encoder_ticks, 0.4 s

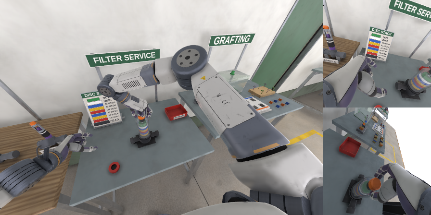R joints 108 1 -120 70 108 -106 163, 558 -65 235, 0 0 -100, -23 -97 0, 45, tips 15 17 124, 23 76 125, 6 76 125, -10 40 66, -21 39 60. L joints 25 69 -43 129 30 -38 105, 508 189 190, 26 -72 -64, -94 -33 0, 50, tips 15 -2 124, 15 -92 125, 6 -43 74, -10 -40 66, -22 -39 59. Torso joints 729. Base. Camera 129 -28 649, 71 -26 -65, -34 -94 0
3282,2060,684,2848,3278,845,3903,45,15,17,124,23,76,125,6,76,125,-10,40,66,-21,39,60,2337,2838,1556,3511,2393,1613,3247,50,15,-2,124,15,-92,125,6,-43,74,-10,-40,66,-22,-39,59,729,0,0,2048

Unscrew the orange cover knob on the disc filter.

3267,2053,687,2806,3308,822,3951,45,15,16,124,23,76,125,6,76,125,-10,40,65,-21,39,60,2337,2838,1556,3510,2394,1614,3246,50,15,-2,124,15,-91,125,6,-43,75,-10,-40,67,-21,-39,59,729,0,0,2048
